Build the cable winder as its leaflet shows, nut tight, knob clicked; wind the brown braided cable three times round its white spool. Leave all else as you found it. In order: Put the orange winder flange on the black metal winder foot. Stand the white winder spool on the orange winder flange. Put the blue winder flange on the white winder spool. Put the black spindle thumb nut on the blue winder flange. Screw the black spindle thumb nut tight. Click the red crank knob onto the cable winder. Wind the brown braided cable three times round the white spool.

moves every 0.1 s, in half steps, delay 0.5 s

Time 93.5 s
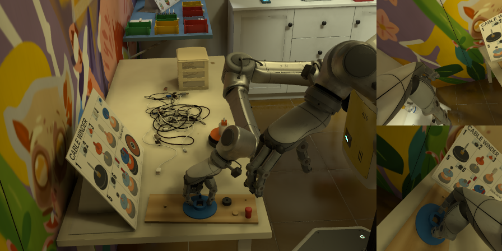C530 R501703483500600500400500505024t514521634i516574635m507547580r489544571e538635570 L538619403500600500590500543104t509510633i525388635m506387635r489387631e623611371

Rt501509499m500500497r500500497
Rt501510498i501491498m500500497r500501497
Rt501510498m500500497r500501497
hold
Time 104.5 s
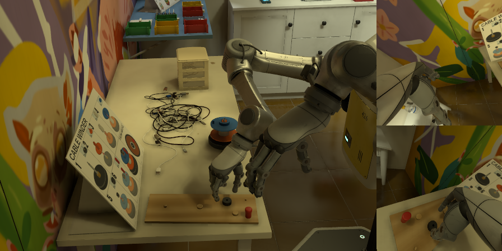C530 R521697483500600500414500449032t513518634i516584636m507547580r489544571e540629585 L538619403500600500590500543104t509510633i525388635m506387635r489387631e623611371

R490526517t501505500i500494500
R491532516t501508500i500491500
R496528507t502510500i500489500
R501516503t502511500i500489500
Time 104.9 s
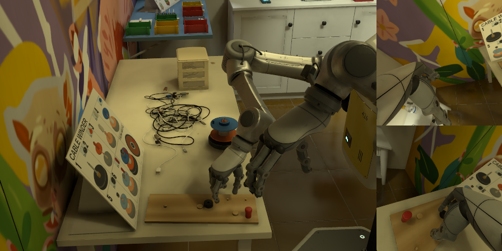C530 R521697482500600500414500449032t513518634i516584636m507547580r489544571e540629585 L538619403500600500590500543104t509510633i525388635m506387635r489387631e623611371

Rt502511500i501489500
R501500503t501510500i500494500
Rt501504500i501495500
hold
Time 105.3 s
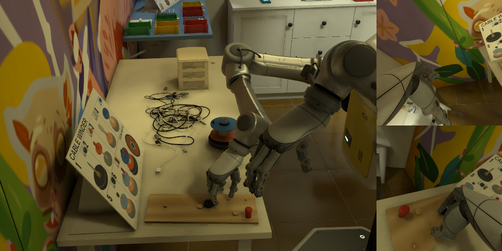C530 R519703485500600500414500449020t514525634i516575636m507547580r489544571e539634587 L538619403500600500590500543104t509510633i525388635m506387635r489387631e623611371

Rt500504498i501493498m500500499r500500499
Rt500502500i499499500m500499500r500499500
Rt500501500i499501500
Rr500500501
